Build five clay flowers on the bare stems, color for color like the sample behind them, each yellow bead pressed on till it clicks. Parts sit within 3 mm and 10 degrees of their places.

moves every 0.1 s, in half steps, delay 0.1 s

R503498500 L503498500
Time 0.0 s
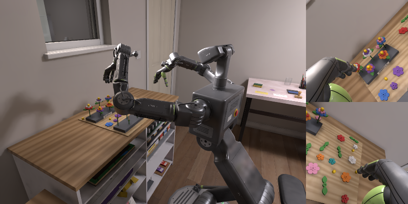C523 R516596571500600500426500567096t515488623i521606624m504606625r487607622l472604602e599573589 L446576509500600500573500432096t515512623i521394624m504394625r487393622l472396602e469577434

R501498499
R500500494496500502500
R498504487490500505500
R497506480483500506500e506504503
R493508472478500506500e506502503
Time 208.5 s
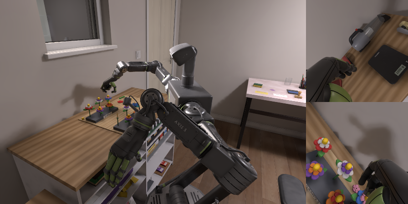C523 R419614564500600501400500506020t517522606i517572608m507543574r490540566l479539560e508574604 L478596357500600500571500571096t515512623i521394624m504394625r487393622l472396602e554587343

R459512541500462500500
R459512541500462503500
R459516538500464503500
R460518539500464500500
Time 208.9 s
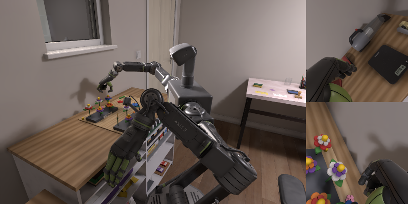C523 R411616572500600500402500482020t517522606i517572608m507543574r490540566l479539560e506575603 L478596357500600500571500571096t515512623i521394624m504394625r487393622l472396602e554587343

R460522539500462500500
R460526539501462501500
R460536539501462501500
R462548538500464500500
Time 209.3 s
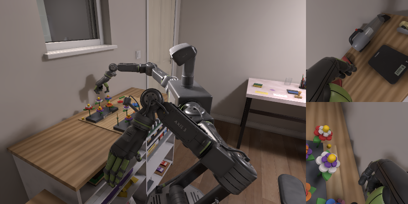C523 R403622580501600500410501456020t517522606i517572608m507543574r490540566l479539560e499576600 L478596357500600500571500571096t515512623i521394624m504394625r487393622l472396602e554587343

R471564531500472500500e451522470
R485578516501486501500
R496578507
R503572503501498501500
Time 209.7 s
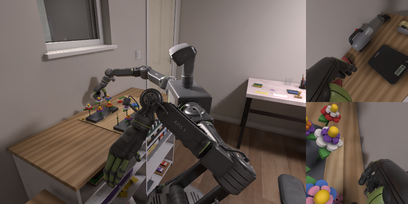C523 R397637585501600500419501441020t517522606i517572608m507543574r490540566l479539560e489581594 L478596357500600500571500571096t515512623i521394624m504394625r487393622l472396602e554587343

R504556501
R503536500
R500518500
hold
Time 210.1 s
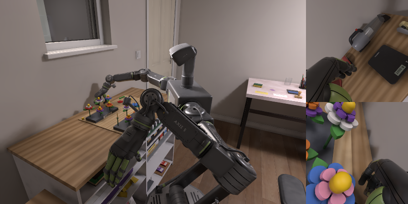C523 R397648585501600500419501441020t517522606i517572608m507543574r490540566l479539560e488587594 L478596357500600500571500571096t515512623i521394624m504394625r487393622l472396602e554587343

R503500500
hold
hold
hold
R501496499
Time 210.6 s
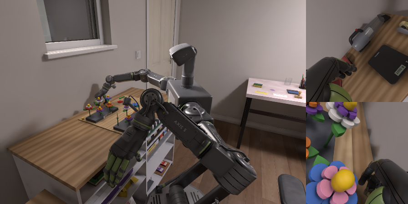C523 R397648585501600501419501441020t517522606i517572608m507543574r490540566l479539560e488587594 L478596357500600500571500571096t515512623i521394624m504394625r487393622l472396602e554587343

hold
R501496499
hold
R501498499
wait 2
R503506500
